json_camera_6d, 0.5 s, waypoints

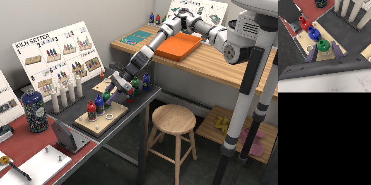R -145 26 1175, -66 74 12, -45 -51 73, 46. Camera 1564, 3 -82 -57
{"arm": {"position": [-0.145, 0.026, 1.175], "rotation": [-0.604, -0.429, -0.672, -0.448, -0.515, 0.731], "gripper": 0.046}}

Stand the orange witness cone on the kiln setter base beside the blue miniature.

{"arm": {"position": [-0.126, -0.023, 1.168], "rotation": [-0.649, -0.480, -0.590, -0.303, -0.547, 0.780], "gripper": 0.046}}
